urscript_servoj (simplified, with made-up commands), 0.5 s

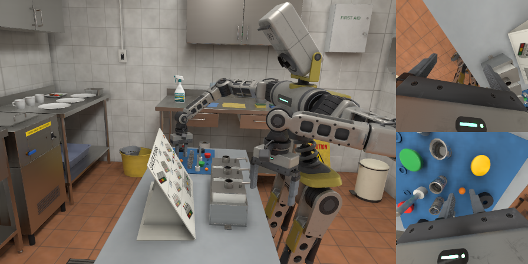R joints 90 54 -124 76 -80 57 -87, 476 -393 47, 0 0 -100, 96 27 0, 34. L joints 125 93 -119 126 -88 95 66, 309 380 233, 1 0 -100, 55 -84 0, 110. Torso joints 465. Base. Camera 629 1033 607, -16 -94 -29, -99 16 2
right: servoj([1.5778, 0.9432, -2.1690, 1.3224, -1.4024, 0.9973, -1.5194])
right: rq_move(176)
left: servoj([2.1883, 1.6208, -2.0841, 2.1923, -1.5371, 1.6667, 1.1600])
left: rq_move(0)
set_torso([0.465])
set_base([0.000, 0.000, 0.0000])

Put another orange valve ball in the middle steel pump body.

right: servoj([1.5025, 0.9075, -2.1609, 1.2615, -1.3954, 0.9437, -1.5368])
set_base([0.000, 0.000, -0.0001])
